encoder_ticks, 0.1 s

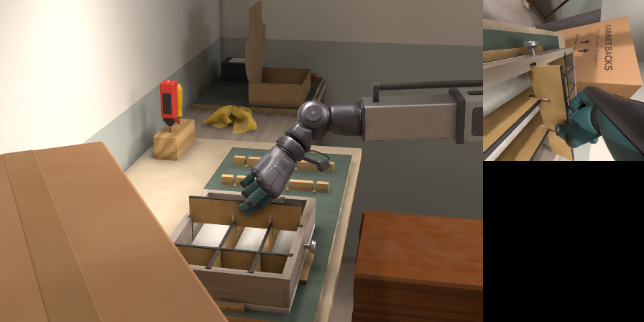R joints 22 87 168 41 -51 -118, 807 -214 125, 59 -36 -72, 45 89 -7, 1, tips 15 41 122, 21 58 122, 5 56 122, -9 31 79, -18 32 71. Torso joints 660. Base. Camera 1246 1094 745, -29 -89 -35, -95 31 -1
2302,3039,168,2516,1464,703,1,15,41,122,21,58,122,5,56,122,-9,31,79,-18,32,71,660,0,0,2048

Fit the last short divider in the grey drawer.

2302,3027,168,2522,1473,692,0,17,55,116,20,50,119,5,52,120,-9,31,78,-18,32,71,660,0,0,2048
